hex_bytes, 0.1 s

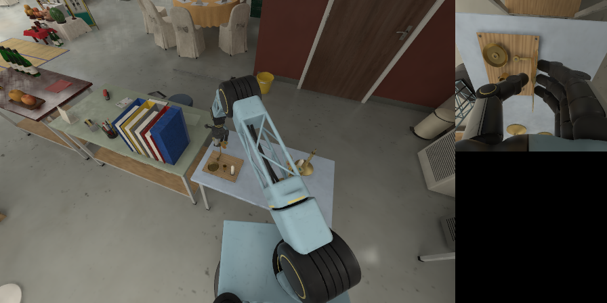R -53 969 783, 0 100 0, 37 -1 93, 13, tips 0 -17 173, 30 18 177, 0 20 177, -30 18 177. Base. Camera 1133, 0 81 59, 100 0 0

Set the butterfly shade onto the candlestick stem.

800800800800800800FFF80081F7EC8007E37F88007E87F38007E57F2800800800
